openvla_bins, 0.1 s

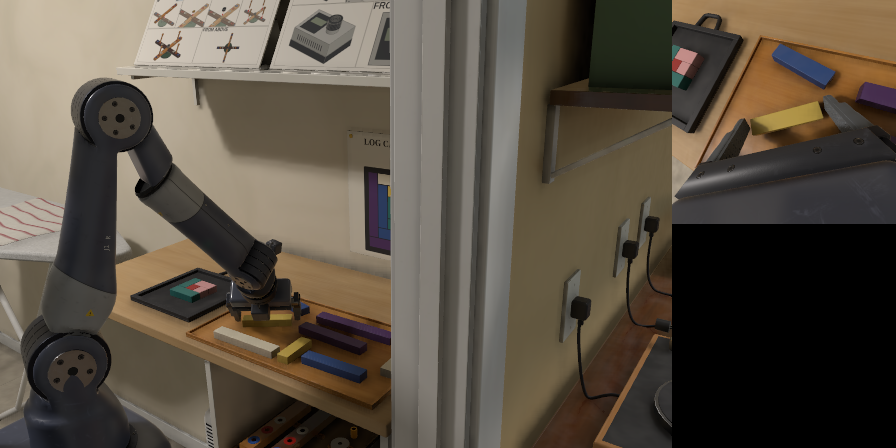R -138 182 1264, 2 50 86, 100 -2 -1, 109. Base. Camera 591, -3 -95 -31

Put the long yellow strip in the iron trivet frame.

128 128 128 128 128 128 204 128 128 128
